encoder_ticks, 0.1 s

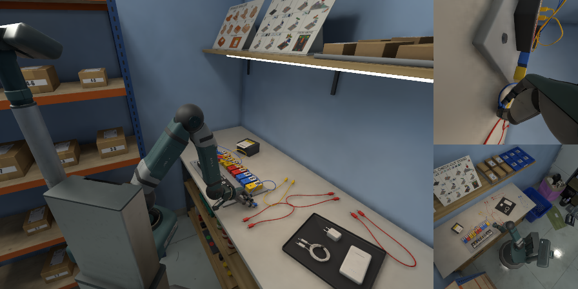R joints 47 33 139 -53 -66, 374 -377 14, -1 -80 -60, 100 -1 -1, 0, tips 14 37 124, 16 60 125, 7 45 63. Torso joints 603. Base. Camera -438 -438 742, 86 25 -45, 26 -96 -3
2586,2424,3634,1444,1297,0,14,37,124,16,60,125,7,45,63,603,0,0,2048

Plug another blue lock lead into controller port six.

2587,2426,3634,1442,1296,0,17,50,119,18,45,120,7,45,63,603,0,0,2048
